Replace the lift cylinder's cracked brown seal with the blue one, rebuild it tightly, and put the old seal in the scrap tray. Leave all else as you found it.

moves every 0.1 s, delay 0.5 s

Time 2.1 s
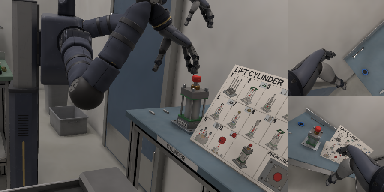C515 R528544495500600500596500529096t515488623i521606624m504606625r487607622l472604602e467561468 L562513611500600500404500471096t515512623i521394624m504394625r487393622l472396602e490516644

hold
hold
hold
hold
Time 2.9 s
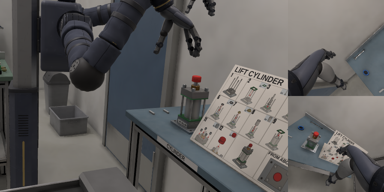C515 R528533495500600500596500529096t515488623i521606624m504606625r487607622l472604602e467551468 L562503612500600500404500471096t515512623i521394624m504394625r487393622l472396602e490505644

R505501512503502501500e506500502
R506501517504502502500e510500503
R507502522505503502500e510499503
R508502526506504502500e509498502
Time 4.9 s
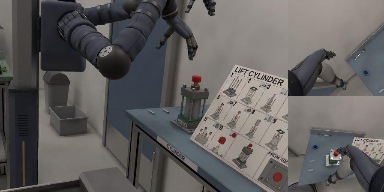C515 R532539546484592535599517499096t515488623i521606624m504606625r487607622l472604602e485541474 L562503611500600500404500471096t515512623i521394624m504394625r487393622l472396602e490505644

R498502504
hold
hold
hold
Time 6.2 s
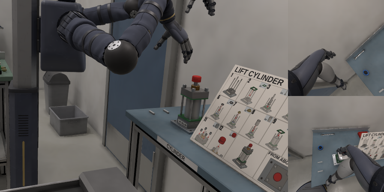C515 R531542557482589542597523494096t515488623i521606624m504606625r487607622l472604602e488538476 L562502611500600500404500471096t515512623i521394624m504394625r487393622l472396602e490505644

R499503544496491493500e527484527
R497502542496492492500e524482526
R496502537495492492500e521481525
R496502531495493493500e517481522
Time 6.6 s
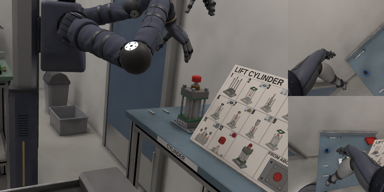C515 R533544572482590540598518503096t515488623i521606624m504606625r487607622l472604602e498539484 L562503611500600500404500471096t515512623i521394624m504394625r487393622l472396602e490505644

R496502524496495494500e512483519
R497501517497496495500e508487513
R498501511498497496500e505492509
Re502496504
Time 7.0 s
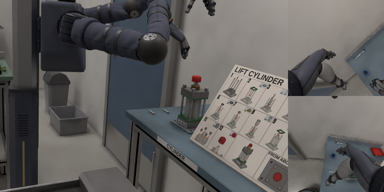C515 R532545593488594531598507517096t515488623i521606624m504606625r487607622l472604602e512531499 L562503612500600500404500471096t515512623i521394624m504394625r487393622l472396602e490505644

R499501501
R500500500500500500500
hold
hold
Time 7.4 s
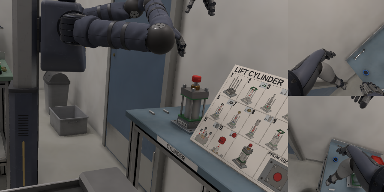C515 R530546600494596525597500523096t515488623i521606624m504606625r487607622l472604602e516525505 L562503612500600500404500471096t515512623i521394624m504394625r487393622l472396602e490505644

L500500501
L501499504500502500500
L503498508500504499500
L504497514500506498500e502500518
L505497520501509498500e501499528
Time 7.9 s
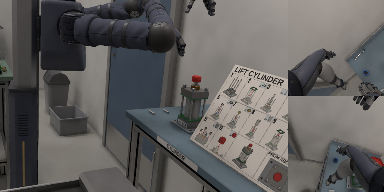C515 R530546601494597525597500524096t515488623i521606624m504606625r487607622l472604602e516525506 L562503611500600500404500471096t515512623i521394624m504394625r487393622l472396602e490505644

L505497525502511498500e500500532
R499500500 L505499529502513498500e499501537
L503503532502515498500e498503543
L500507535503517498500e495504548
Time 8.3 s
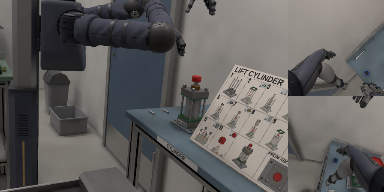C515 R530546601494597525597500524096t515488623i521606624m504606625r487607622l472604602e516525506 L563502615501600501403501477096t515512623i521394624m504394625r487393622l472396602e491506648

L497511537504518499500e491505550
L494516539503518500500e487505552
L489522539502519502500e483506553
L484527538502519503500e478507553
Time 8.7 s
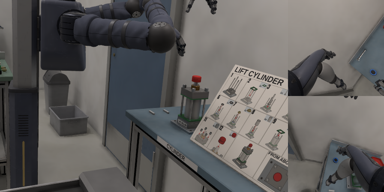C515 R530546601494597525597500524096t515488623i521606624m504606625r487607622l472604602e516525505 L565502625504600503400504493096t515512623i521394624m504394625r487393622l472396602e490505659

L480531536500518504500e475507551
L476534534498517506500e471507548
L473536532497516506500e468509545
L470535529495514506500e468510540
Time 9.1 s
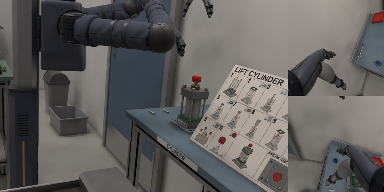C515 R530546601494597525597500524096t515488623i521606624m504606625r487607622l472604602e516525505 L562509644506600507403504524096t515512623i521394624m504394625r487393622l472396602e484508686

R500500500 L469533525493512507500e469509534
L470530520492510506500e468508530
L472526516492508505500e472507524
L475521513493506505500e475506519
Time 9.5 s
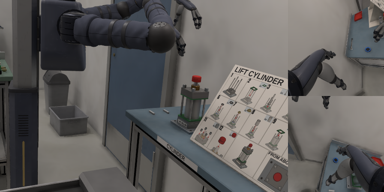C515 R530546601494597525597500524096t515488623i521606624m504606625r487607622l472604602e516525505 L552522656502600506411499546096t515512623i521394624m504394625r487393622l472396602e474510702

L479516510494504504500e480504514
L484512507495503503500e485504510
L490507504497502502500e491503506
L496503501e495501503
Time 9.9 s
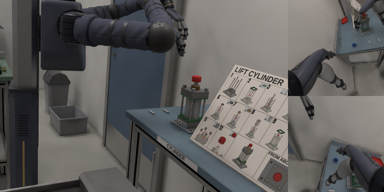C515 R530546601494597525597500524096t515488623i521606624m504606625r487607622l472604602e516525505 L537537666493600494422498562096t515512623i521394624m504394625r487393622l472396602e456515720

hold
hold
hold
hold
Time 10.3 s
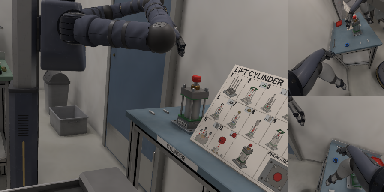C515 R530546601494597525597500524096t515488623i521606624m504606625r487607622l472604602e516525505 L530543669489599488425500566096t515512623i521394624m504394625r487393622l472396602e449517725

hold
Li501500500r500511501l500502501
Li502500500m501500500r500542494l502524507
Li502500500m502500500r502563467l506554496
Lr503551448l507561468
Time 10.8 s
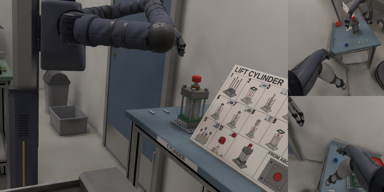C515 R530546601494597525597500524096t515488623i521606624m504606625r487607622l472604602e516525505 L529543669489599487425500566096t515512623i521394624m504394625r487393622l472396602e449517725

Ll505539455
Ll501511465
Ll500499484
Lr500499495l500499494
Rm500498500 Ll501500497
